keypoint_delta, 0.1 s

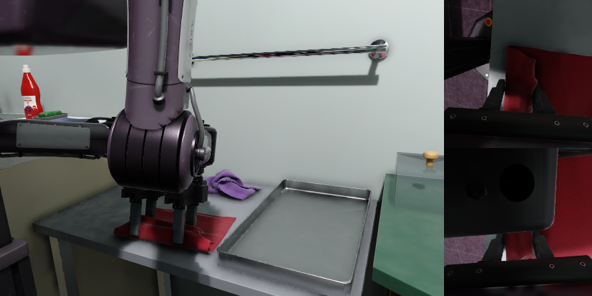R -99 363 662, -10 96 -25, 37 27 89, 42. L -202 363 703, -11 96 -26, 37 28 89, 43. Base. Camera 1104, -1 25 97, 100 4 0

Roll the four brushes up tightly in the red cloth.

R500501499496499493506503517 L498502499508504517498501495 B500500500
